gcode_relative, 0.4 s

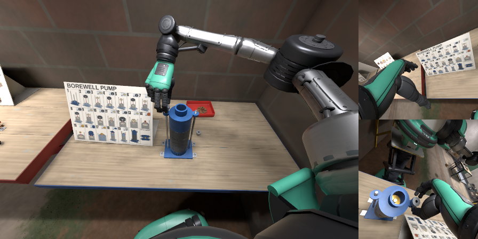R 449 -106 1037, -1 0 -100, -81 59 0, 30, tips 15 24 124, 24 69 125, 7 70 125, -10 41 66, -22 39 60. L 426 247 1210, 0 0 -100, -100 0 0, 96, tips 15 12 123, 21 -106 124, 4 -106 125, -13 -107 122, -28 -104 102. Base. Head -20 40. Camera 129 -29 1308, 64 -26 -72, -34 -94 4

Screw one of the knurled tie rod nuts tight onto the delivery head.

T1 G91 G1 X0.6 Y-0.2 Z-3.2 A0.5 B-0.2 C47.0 S30.2
